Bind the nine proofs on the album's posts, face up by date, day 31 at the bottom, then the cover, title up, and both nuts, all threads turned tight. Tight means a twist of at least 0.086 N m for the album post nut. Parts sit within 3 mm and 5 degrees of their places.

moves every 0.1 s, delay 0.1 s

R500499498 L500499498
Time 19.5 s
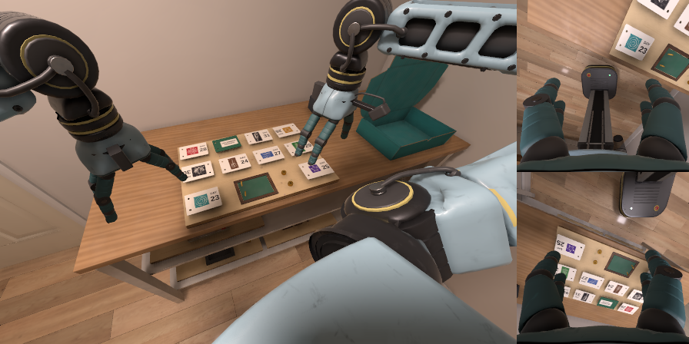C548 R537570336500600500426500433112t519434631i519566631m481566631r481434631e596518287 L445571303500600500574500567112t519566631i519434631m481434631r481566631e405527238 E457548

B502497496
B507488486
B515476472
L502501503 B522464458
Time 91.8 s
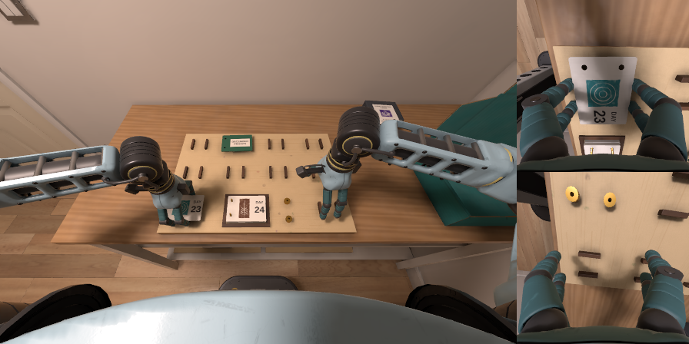C556 R542613310500600500487500599112t519435631i519565631m481566631r481434631e611561277 L445623303500600500500500600072t519544631i519456631m481456631r481545631e378553268 E500556

L527484500
L545489500e527495543
L558493500
L566497499
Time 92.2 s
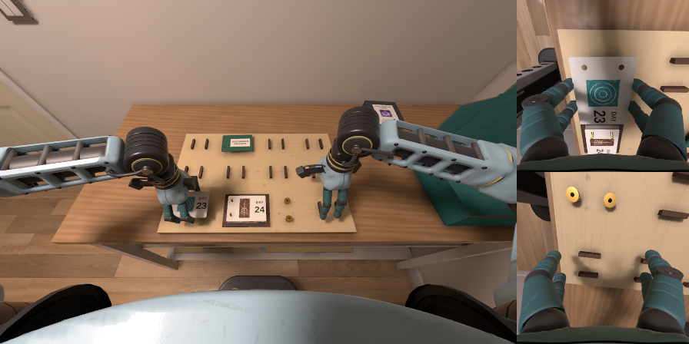C556 R542613310500600500487500599112t519435631i519565631m481566631r481434631e611561278 L455618304500600500500500600072t519544631i519456631m481456631r481545632e385552280 E500556

L570498499500500500500
L571499499
L569500499
L559503499
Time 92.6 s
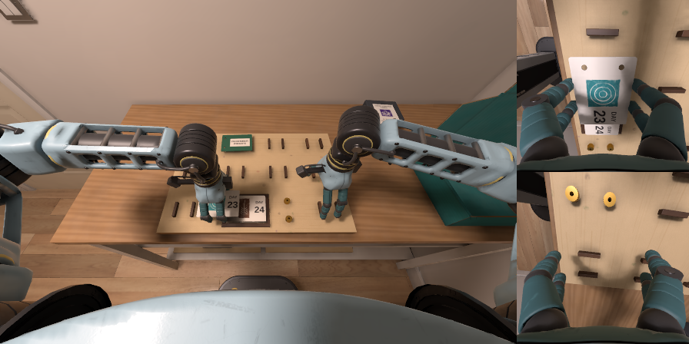C556 R542613309500600500487500599112t519435631i519565631m481566631r481434631e611561277 L477617303499600500500500600072t519544631i519456631m481456631r481545632e405553297 E500556

L547505499
L531506499
L519505499
hold
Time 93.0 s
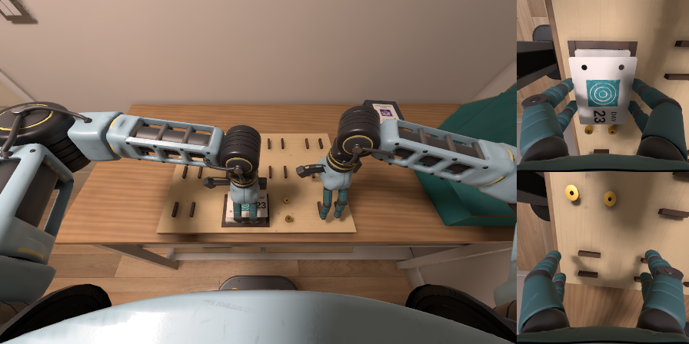C556 R542613309500600500487500599112t519435631i519565631m481566631r481434631e611561277 L492619303499600500500500600072t519544631i519456631m481456631r481545632e417555302 E500556

hold
hold
hold
hold
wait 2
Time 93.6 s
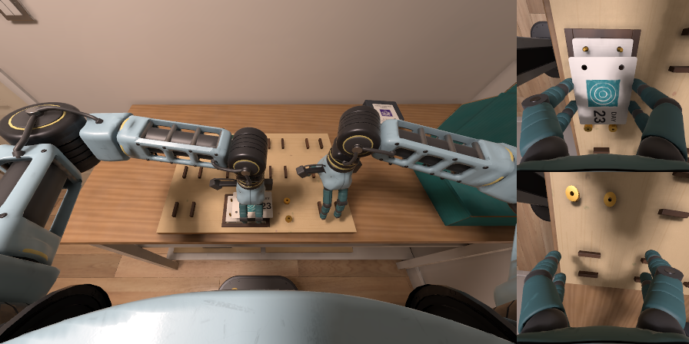C556 R542613309500600500487500599112t519435631i519565631m481566631r481434631e611561277 L494619303500600500500500600072t519544631i519456631m481456631r481545632e418555302 E500556

L493501499500501500500
L487502498500502500500
L485504498500502500500
L488504498
L493504499
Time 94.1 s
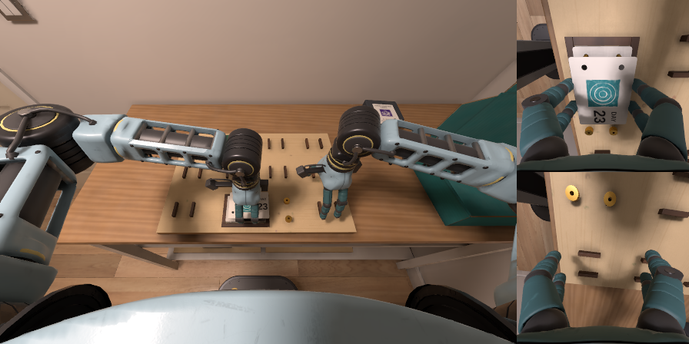C556 R542613309500600500487500599112t519435631i519565631m481566631r481434631e611561277 L491620303500600500502500600072t519544631i519456631m481456631r481545632e414556301 E500556

L497504499
L499504499
L499504499
L499504499
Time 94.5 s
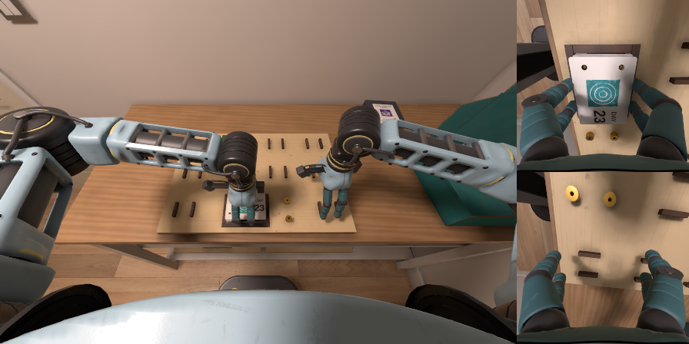C556 R542613309500600500487500599112t519435631i519565631m481566631r481434631e611561277 L489622303500600500502500600072t519544631i519456631m481456631r481545632e414556301 E500556

L499504499
L500503499
L500503499
hold
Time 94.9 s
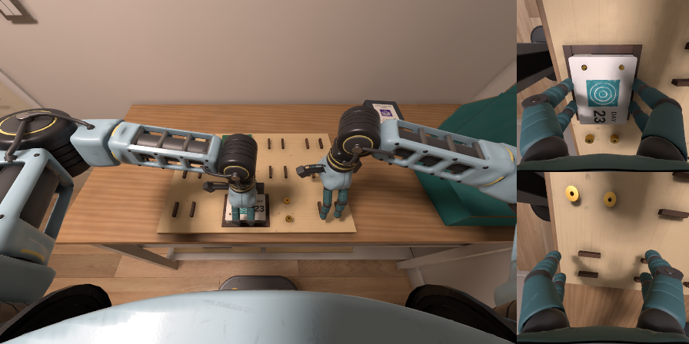C556 R542613309500600500487500599112t519435631i519565631m481566631r481434631e611561277 L490623303500600500502500600072t519544631i519456631m481456631r481545631e414557301 E500556

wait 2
Lt500496500i500506500m500506500r500494500
Lt500499500i500501500m500501500r500499500
Lt500502500i500498500m500498500r500502500
L499500499t500504500i500496500m500496500r500504500
L499499499t500511500i500490500m500490500r500511500
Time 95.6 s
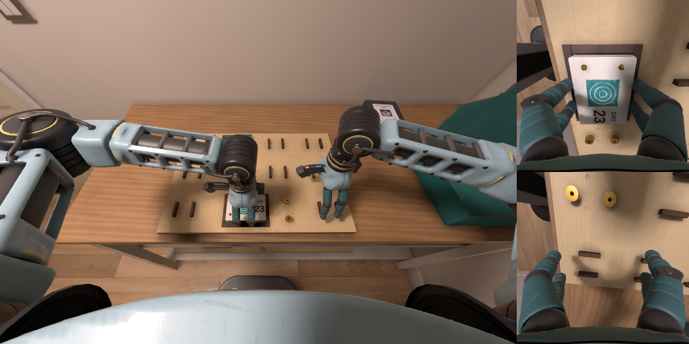C556 R542613309500600500487500599112t519435631i519565631m481566631r481434631e611561277 L490623303500600500502500600077t519546631i519453631m481454631r481547631e414557301 E500556

L499495499t500520499i500480499m500480499r500521499e500495500
L499488499t500516500i500483500m500483500r500516500e501490501
L499482501i500489500e498489500
L498484512
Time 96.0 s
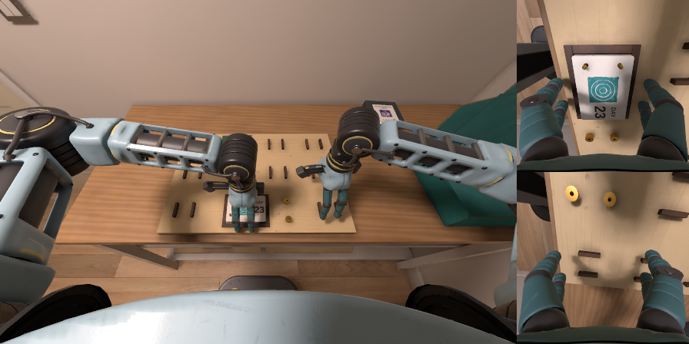C556 R542613309500600500487500599112t519435631i519565631m481566631r481434631e611561277 L489620303500600500502500600112t519565631i519435631m481436631r481565631e414554301 E500556

L496489527
L493496545
L491499559
L489499568
